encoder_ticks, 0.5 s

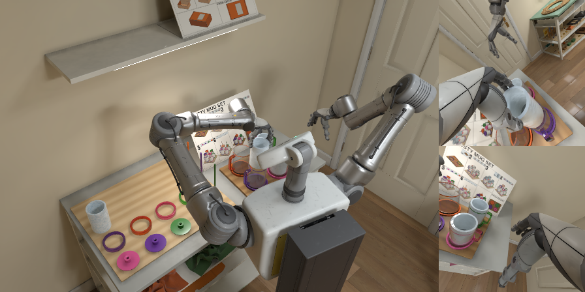R joints -3 146 -31 131 44 -2 90, 489 -465 269, 0 0 -100, 100 0 0, 104, tips 9 -10 133, 25 112 135, 7 113 135, -11 113 131. L joints 105 34 -83 109 99 -42 14, 520 -169 275, -1 0 -100, -9 100 0, 75, tips 11 -6 134, 26 -97 136, 7 -98 135, -11 -47 60. Torso joints 694. Base. Camera -547 536 1320, 69 -33 -64, -42 -91 1
2013,3706,1690,3540,2545,2025,3077,104,9,-10,133,25,112,135,7,113,135,-11,113,131,3247,2431,1101,3285,3170,1572,2203,75,11,-6,134,26,-97,136,7,-98,135,-11,-47,60,694,0,0,2048

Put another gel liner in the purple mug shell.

2012,3704,1691,3540,2544,2023,3077,104,9,-10,133,25,112,135,7,113,135,-11,113,131,3202,2408,1035,3301,3063,1633,2252,61,11,-33,132,24,-84,136,7,-84,133,-11,-46,60,695,0,0,2048
